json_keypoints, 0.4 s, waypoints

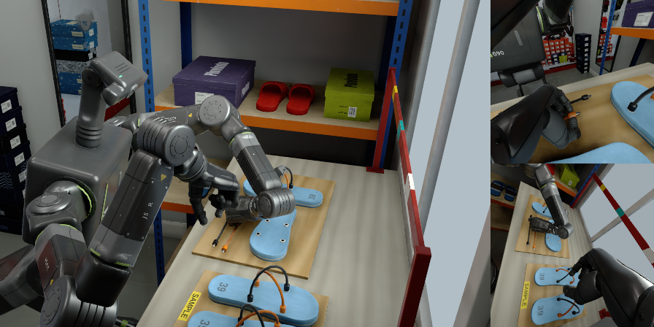R 427 -281 255, 0 1 -100, 67 74 0, 11, tips 15 29 124, 15 65 125, 6 44 74, -10 40 66, -21 39 60. L 465 98 8, 4 57 -82, 97 -22 -11, 4, tips 18 -33 106, 18 -60 108, 6 -43 74, -10 -40 66, -22 -39 60. Base. Camera 537 -1055 766, -5 89 -45, 100 8 3
{"right": {"points": [427.6, -282.1, 374.9, 417.1, -292.6, 254.9, 437.8, -269.8, 255.0], "thumb": [15.0, 28.6, 124.4], "index": [15.0, 64.8, 125.2], "middle": [6.4, 44.0, 74.5], "ring": [-10.0, 40.0, 65.9], "little": [-21.4, 38.8, 59.6]}, "left": {"points": [460.4, 29.6, 106.4, 476.4, 95.7, 6.8, 453.3, 100.9, 9.3], "thumb": [17.6, -33.0, 106.2], "index": [18.1, -60.4, 107.9], "middle": [6.2, -43.3, 74.1], "ring": [-9.9, -40.1, 66.0], "little": [-21.5, -39.0, 59.7]}, "base": [0.0, 0.0, 0.000]}

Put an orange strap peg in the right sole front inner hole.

{"right": {"points": [427.4, -281.7, 375.4, 416.9, -292.1, 255.3, 437.8, -269.6, 255.4], "thumb": [14.9, 28.7, 124.3], "index": [14.6, 64.8, 125.1], "middle": [6.3, 44.0, 73.7], "ring": [-10.0, 40.0, 66.0], "little": [-20.9, 38.9, 59.0]}, "left": {"points": [459.1, 30.4, 107.7, 474.8, 96.2, 8.1, 455.1, 100.7, 10.0], "thumb": [17.4, -33.6, 106.0], "index": [18.8, -54.7, 106.3], "middle": [6.3, -43.7, 74.7], "ring": [-9.9, -40.2, 66.6], "little": [-21.4, -39.0, 59.3]}}
